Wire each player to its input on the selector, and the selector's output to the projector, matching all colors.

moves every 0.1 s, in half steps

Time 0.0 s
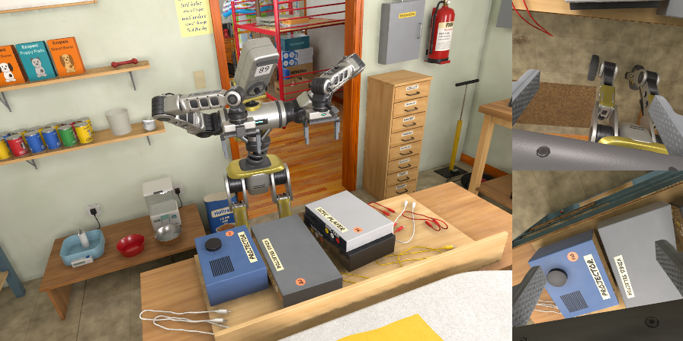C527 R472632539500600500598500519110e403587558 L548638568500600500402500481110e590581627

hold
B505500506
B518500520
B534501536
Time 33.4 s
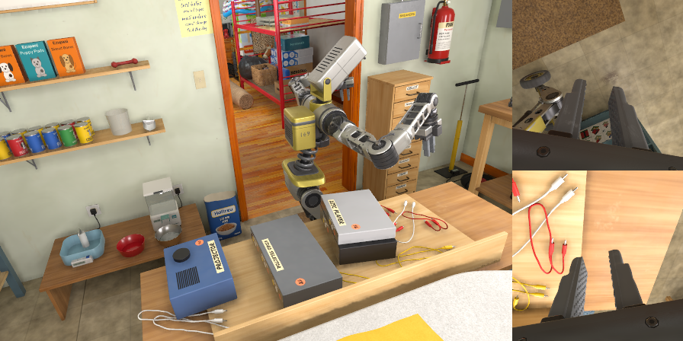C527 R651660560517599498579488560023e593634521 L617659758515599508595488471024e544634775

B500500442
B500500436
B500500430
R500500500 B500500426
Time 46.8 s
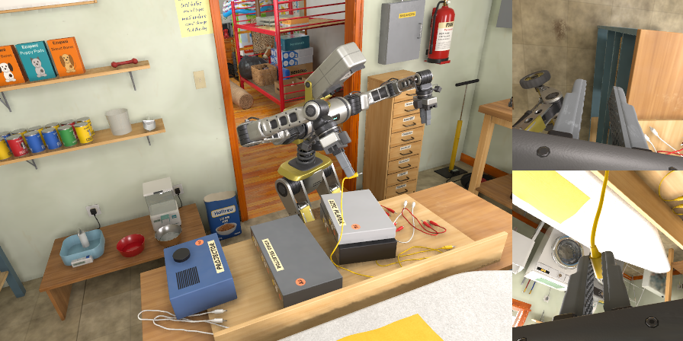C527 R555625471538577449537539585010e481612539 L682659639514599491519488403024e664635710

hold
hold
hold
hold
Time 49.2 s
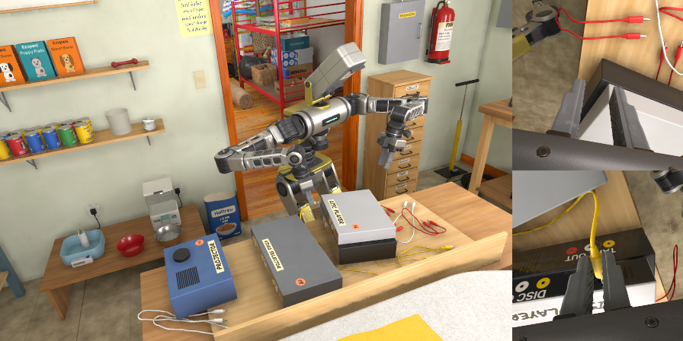C527 R532691534522598500490502600010e453647559 L608674567472595489530497405042e666634633

R501566493506502505500e505476489 L411516405496498516540
R501532496e505486491 L409516407496498516531
R500510497e501496499 L411516408496498516500
L414516408496498516500
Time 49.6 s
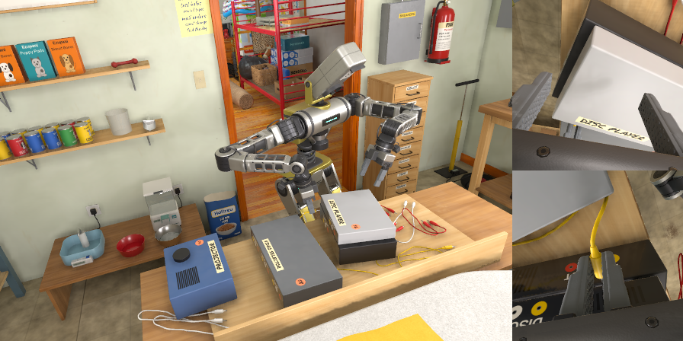C527 R532697534520598502492500600010e453644557 L589677547461591487531500405088e652637615

L419518413495498514500
L443534435496498510500
L468546461497498506500
L490546482
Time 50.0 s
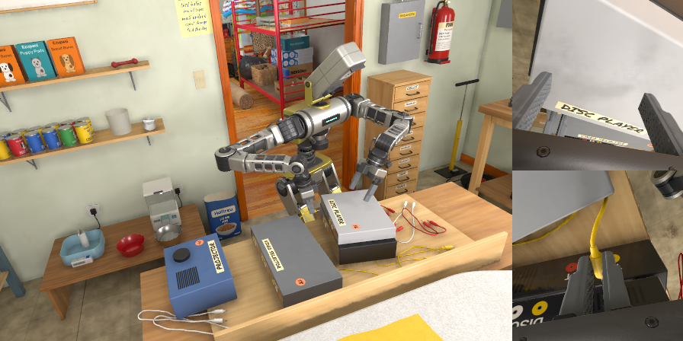C527 R532697533520598502492500600010e453644557 L577685536455588486532501405088e639642605

L498540493
L503532497
L503526500
hold
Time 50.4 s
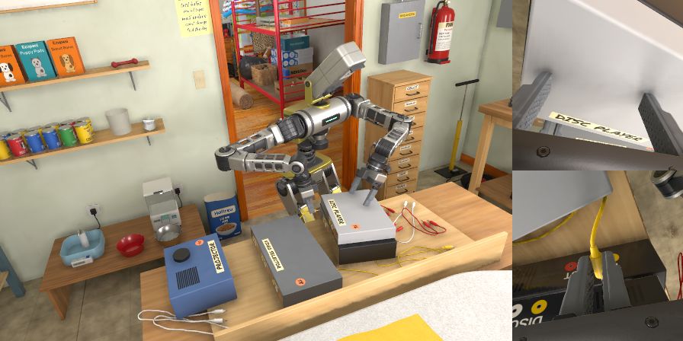C527 R532697534520598502492500600010e453643558 L577688535455588484532500405088e638645605

hold
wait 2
R501498499
R503498497
hold
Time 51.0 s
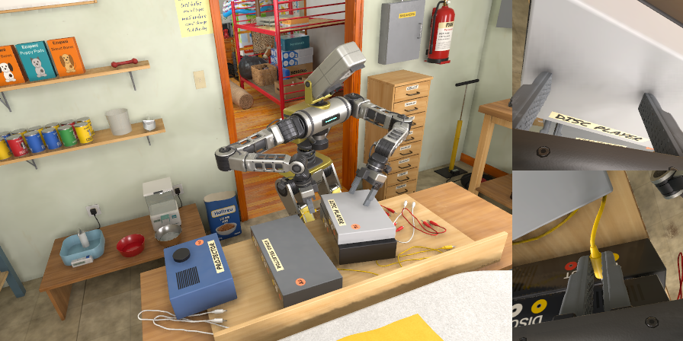C527 R532697534520598502492500600010e454643557 L577688535455588484532500405088e639645606

hold
hold
R502518504500500503500
R503536508500500506500
R503552514500500508500
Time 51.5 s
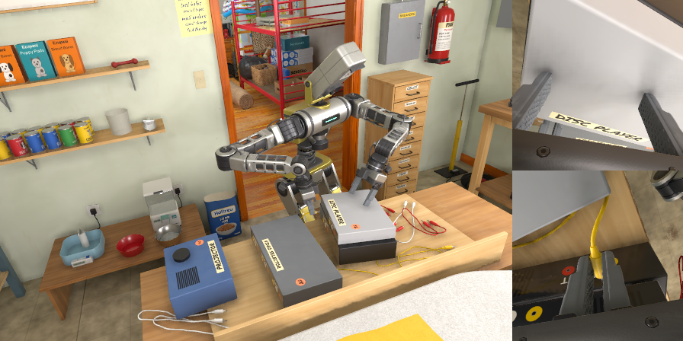C527 R533700535518598502492500600010e454642556 L577688535455588484532500405088e639645606

R505556515500500508500
R507552512499500507500
R510540507
R511522502
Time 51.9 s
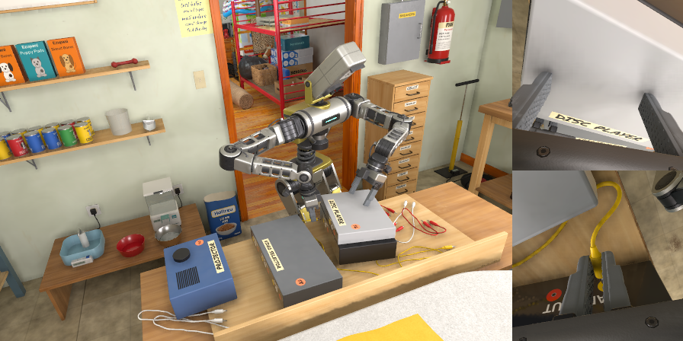C527 R534711537513599501491500600010e458639551 L577688535455588484532500405088e639645606

R513508501
R516502498
R514502500
R508500500
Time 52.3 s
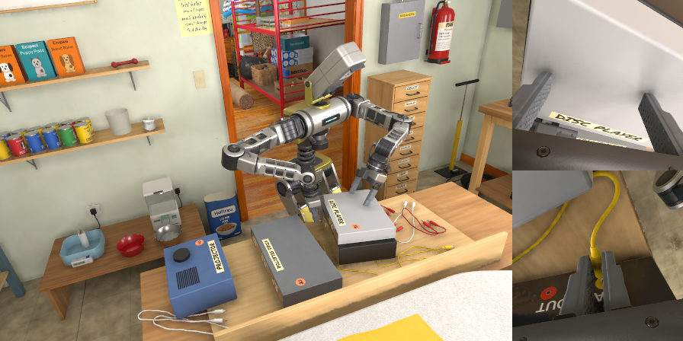C527 R537712538513599501492500600010e461638548 L577688535455588484532500405088e639645606

R504500498
hold
hold
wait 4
Re497506503
